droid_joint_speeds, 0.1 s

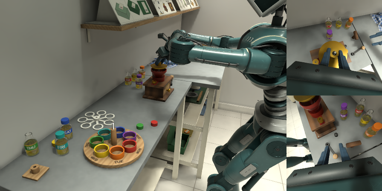R joints 64 53 -54 73 -73 79 -63, 561 -289 135, 16 63 -76, 97 -26 0, 31. L joints 94 16 -91 93 -118 64 54, 557 -59 195, 56 -32 -76, -50 -87 -1, 24. Torso joints 416. Base. Camera 167 1106 547, 35 -84 -42, -92 -39 1

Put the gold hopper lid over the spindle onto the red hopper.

[0.00, 0.00, 0.00, 0.00, 0.00, 0.00, 0.00, 0.72, -0.08, 0.00, -0.04, 0.00, -0.10, -0.05, 0.04, 1.00, 0.000, 0.000, 0.000, 0.00]
